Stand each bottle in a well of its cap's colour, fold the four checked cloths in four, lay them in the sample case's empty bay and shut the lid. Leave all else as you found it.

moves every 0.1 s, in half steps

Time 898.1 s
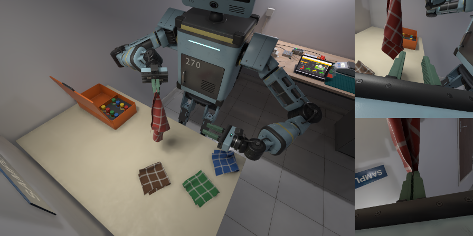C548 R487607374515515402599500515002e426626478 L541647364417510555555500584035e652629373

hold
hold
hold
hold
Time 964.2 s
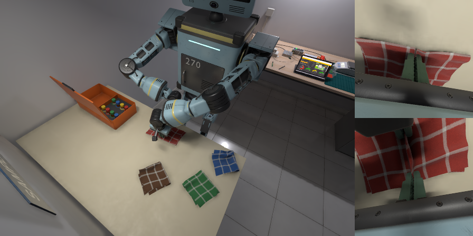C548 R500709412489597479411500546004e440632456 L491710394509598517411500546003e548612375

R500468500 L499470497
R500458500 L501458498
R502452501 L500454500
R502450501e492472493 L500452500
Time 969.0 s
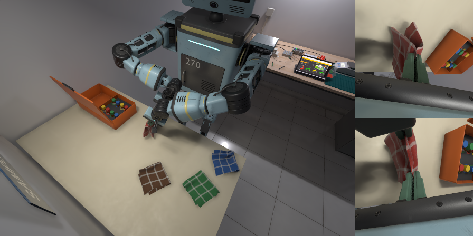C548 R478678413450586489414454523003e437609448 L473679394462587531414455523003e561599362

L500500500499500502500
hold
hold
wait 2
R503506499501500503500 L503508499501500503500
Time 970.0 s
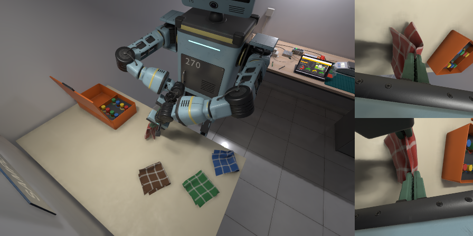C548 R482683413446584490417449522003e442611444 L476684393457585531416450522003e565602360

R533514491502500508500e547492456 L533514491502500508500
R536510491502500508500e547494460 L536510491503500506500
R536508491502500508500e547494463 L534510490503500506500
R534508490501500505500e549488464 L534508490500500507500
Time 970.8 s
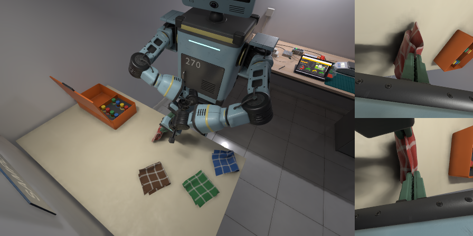C548 R497687408440579492421442521003e461611430 L491688389451580533421443520003e580604354

R525504494501500503500e531496483 L525504494501500503500
R519502495e525490485 L519504495
R512500495e519488488 L512502495499500502500
R505500499e510492494
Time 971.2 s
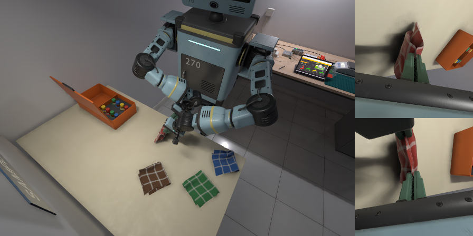C548 R500687407439579492422441521003e467609426 L495689388450580533421442521003e584604353

hold
R500500500
hold
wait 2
R505504499 L506504497
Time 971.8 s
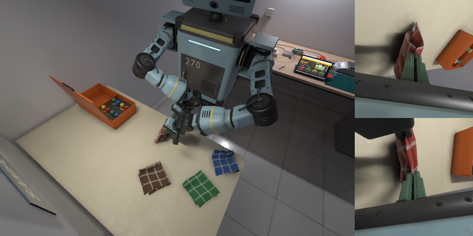C548 R500688407439579492422441521003e467609426 L494689388450580533421442521003e585604353

R514508496 L514508496
R522514494 L522514494
R527518493 L527518493
R530522492 L530522492
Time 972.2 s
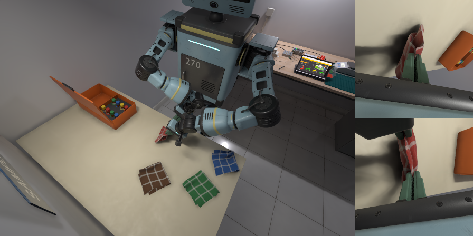C548 R504690406439579492422441521003e471612425 L498691387450580533421442521003e588605352

R530522492 L530522492
R530524492 L529524489
R530524492 L529526489
R529526494 L528528491
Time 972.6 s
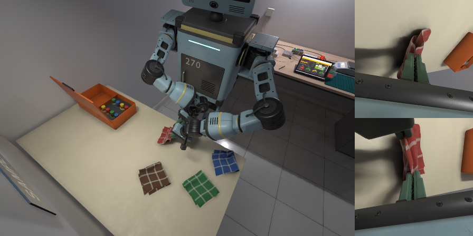C548 R511696404439579492422441521003e478617424 L505697385450580534421442521003e593608352

R527528493 L526526492
R527528493 L526526492
R527522493 L526524492
R526516495499498497500 L526516492499500497500
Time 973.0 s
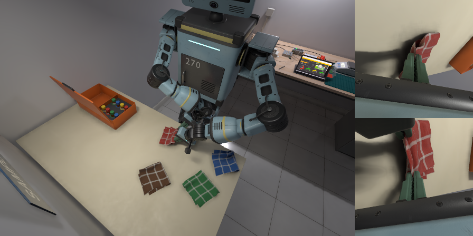C548 R517701403439579492422441521003e485621424 L511702383450580534421442521003e598612352

R524510495499498495500 L525510494499500495500
R519504495499500495500e501516505 L519504495499500495500
R515502497499500495500e498518508 L514502496499500495500
Re497512505 L506502497e494488499
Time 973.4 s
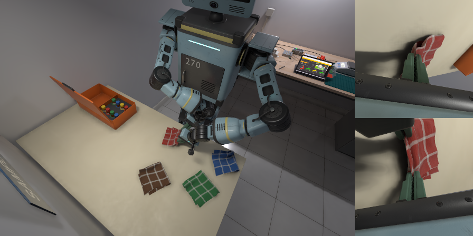C548 R521703402442581491419445521003e486625425 L516704382453582533419445521003e600611351

L501500498e494492499
R500500500 Le498498499
hold
R500500500500500500527 L500498500500500500527
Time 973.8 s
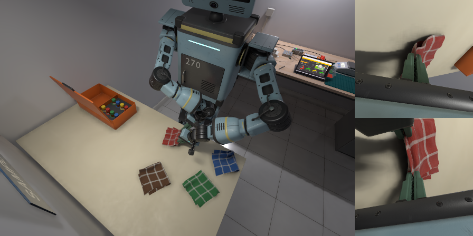C548 R522703402442581491419445521003e486625425 L516704382454582533419446521003e599609351

L500500500
R500500500
hold
L502498501
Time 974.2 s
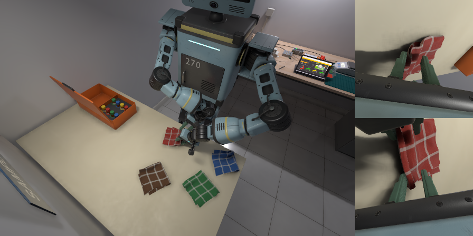C548 R522703402442581491419445521030e486625425 L516704382454582533419446521030e599610351

R503494499499500497500 L507486500499500495500e505492499
R504488500499500495500 L513472498495500488500e509482496
R505482499497502494500 L518458492493500480500
R508478498498502492500 L525452489493500473505
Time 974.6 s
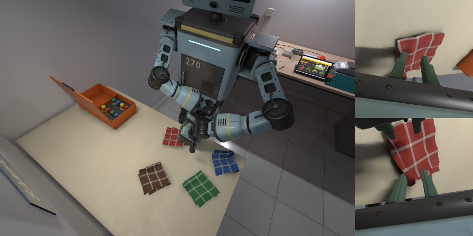C548 R523700402445583490417448522030e484624425 L519698381461587531414454523030e600605350

R511474497497500489500 L525456482490502469500
R513474498498500487503 L526466476489506468503
R512476495498500487500 L523472469490506466500
R510478494498500487504 L520476466488506465500
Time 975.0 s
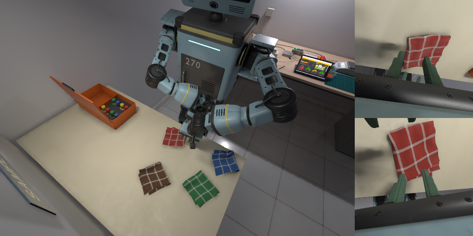C548 R525695401453587489413456523033e481621425 L524690376483596524407477528038e595594350

R509482493498502487500 L521478464488506465500
R509484493498504487500 L521480464487504467505
R507486492501504487500 L524480463489504468500
R505486491501504487505 L528476463489506468503
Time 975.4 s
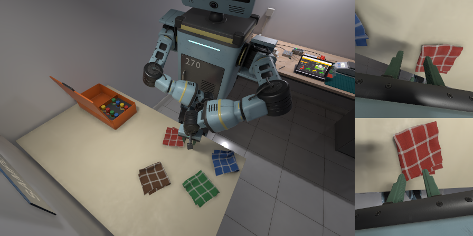C548 R527691399461591489410465525035e477620425 L529685368509598516405503532043e587588352

R506486490501502487500 L535470465490506473500
R505488491500502488500 L543468467492508482500e517486498
R503490490500504488500 L555464470497510494500e553488492
R503494490501504487504 L561464471500510504505e578482490
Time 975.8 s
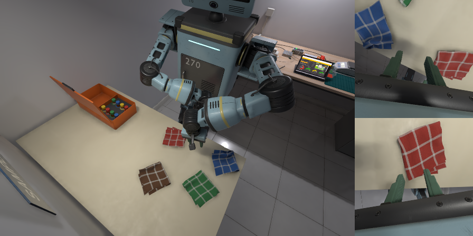C548 R528688397470595490407473527040e473619426 L538678361523597509409518537046e591584352

R502496492503504488500 L564462470500510507500e596490491
R501500494503502488500 L567464472500510507500e600498496
R500500493503500488500 L569464473500510507500
R496502495504500489500 L568468475500510507503
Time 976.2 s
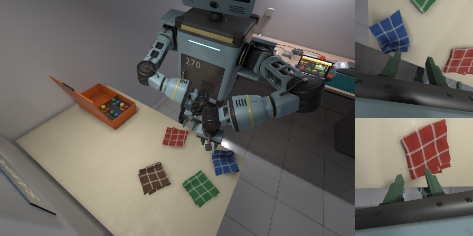C548 R528688396479597492406482528044e469620428 L552670355517598508411512544051e612582351

R496502495505500487500 L570472476500512507500
R496500495505500487500 L571474477502514508500e597506520
R496500495504498489500 L571474477500518507500e599518526
R494502494504498489500 L573476478500520507500
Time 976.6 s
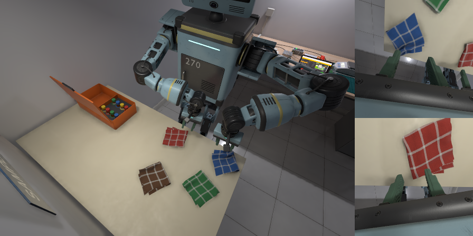C548 R527688395488599495404490527044e465621430 L568664350512599507416506554054e633583356

R493500496505500487500 L574478481500518507500
R492502498505500487500 L570482483500516507500
R492500498503500490500 L562486485499516506500
R493500496502500492500 L550490490500514504500
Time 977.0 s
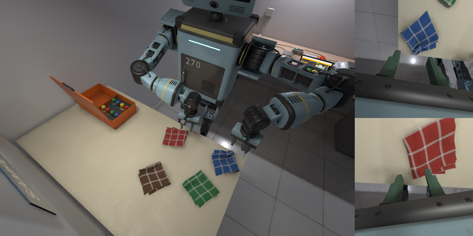C548 R525688394497600499404497527044e461622433 L583660346507600506423502564054e651587364

R495500497503500495500 L539494493501510503500
R496500500502500497500 L526496495499506502500
L514496496
R500500500501500498500
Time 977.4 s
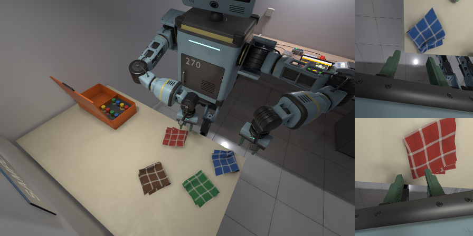C548 R525688393500600500404500527044e460622434 L589659345505600505427500568054e657589368

L500500500500500500500
hold
R500502500500500500503
R498512499e501498498
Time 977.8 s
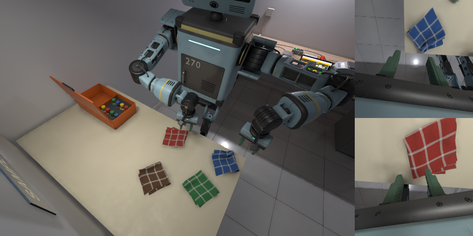C548 R525688393500600500404500527044e460622434 L589659345505600505427500568054e657589368

R498524496500502500504
R499536495
R498546496500502500500
R498550496500504500500
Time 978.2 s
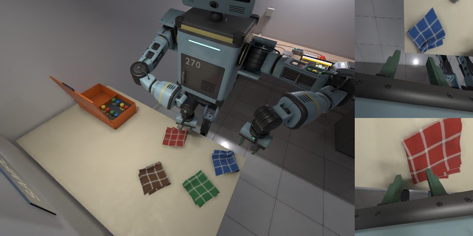C548 R524695392500600500404500528048e461625434 L589659345505600505427500568054e657589368

R499552497
R501546498
R500538500
R500528500
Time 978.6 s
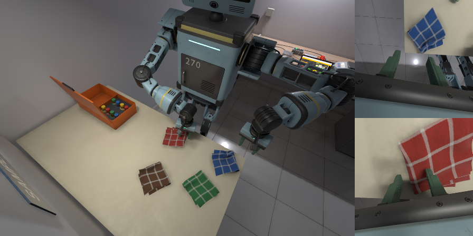C548 R524704392500600501404500529048e463631435 L589659345505600505427501568054e657589368

R501520503
hold
R498502499
hold
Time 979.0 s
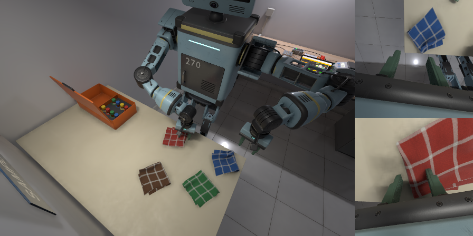C548 R524708392500600501404500529048e464632436 L589659345505600505427500568054e657589368

hold
hold
R500506500
R500510500
R502510501
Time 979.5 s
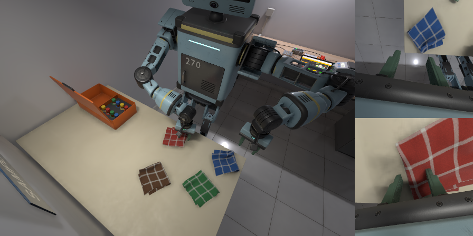C548 R524709392500600501404500529048e464633436 L589659345505600505427500568054e657589368

R500508500
R500510500
hold
R500508500
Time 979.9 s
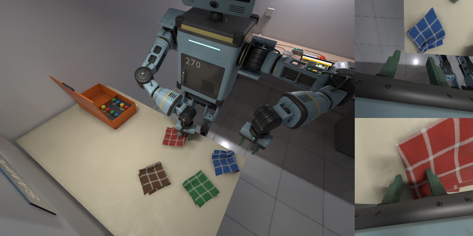C548 R524709392500600501404500529049e465633436 L589659345505600505427501568054e657589368

R500506500500500500497
hold
R502506501499500497496
hold
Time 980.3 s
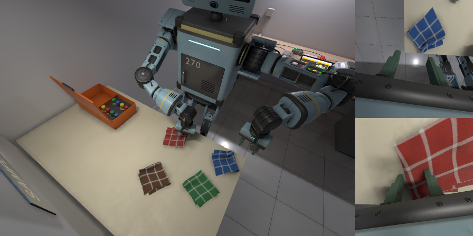C548 R524709392499600501404499529042e465633436 L589659345505600505427501568054e657589368

R502506501499500497495
hold
hold
hold
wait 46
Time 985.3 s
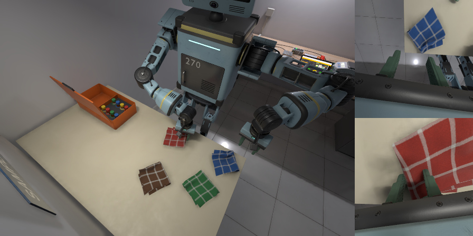C548 R524709392500600500404500529037e464633436 L589659345505600505427501568054e657589368

R502506501500500500493
hold
hold
hold
R502508501501500498497
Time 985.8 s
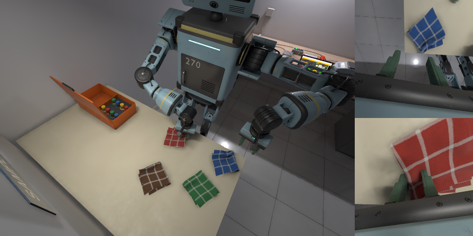C548 R524709392499600500404499529031e465633436 L589659345505600505427501568054e657589368

hold
R502506501499500497494
hold
R502506501501500498496
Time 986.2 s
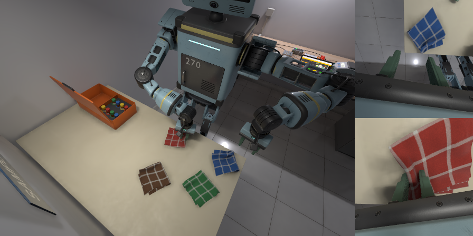C548 R524709392500600500404500529022e464633436 L589659345505600505427500568054e657589368

hold
R502508501500500500495
hold
R502506501498500499493
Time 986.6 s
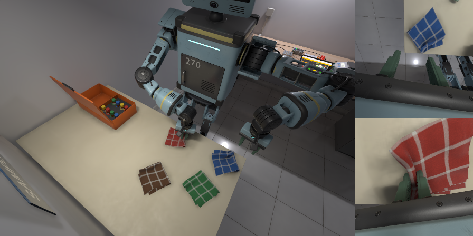C548 R524709392499600500404499529014e465633436 L589659345505600505427501568054e657589368

R502506501501500498493
R499508502501500498495
R499506502500500500495
R499506502500502500495
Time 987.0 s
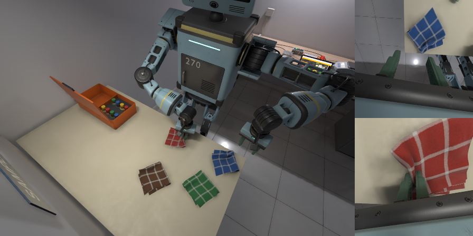C548 R524709392500600500404500529009e465633436 L589659345505600505427501568054e657589368

hold
hold
R499496502
R496484502
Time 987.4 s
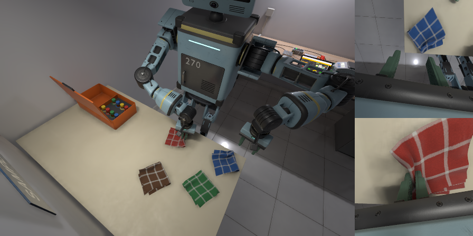C548 R524709392500600500405500530009e464633436 L589659345505600505427500568054e657589368

R494468503
R492454502
R490448501
R489446503
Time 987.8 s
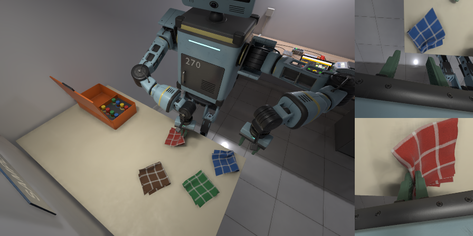C548 R522700392500600500405500530008e461629436 L589659345505600505427500568054e657589368

R485446503500502500500
R485446503500504500500e478468498
R482448503502504501500
R480450502502504501500
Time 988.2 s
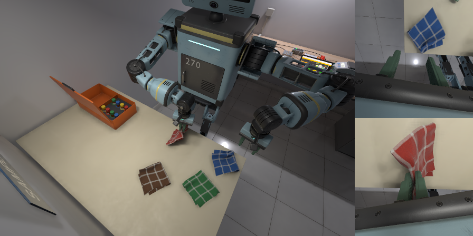C548 R519688393500600500405500532008e456622436 L589659345505600505427500568054e657589368

R477450503500504500500
R473452507500506500500
R469456510500510500500
R466458510500514500500
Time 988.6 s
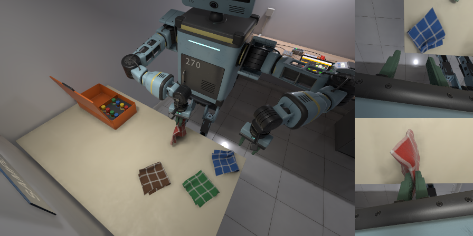C548 R513677394500600500407500536008e450617439 L589659345505600505427500568054e657589368

R464464514500514500500
R463468515502512501500
R464474514503512499500
R471482511500510500500e475484518
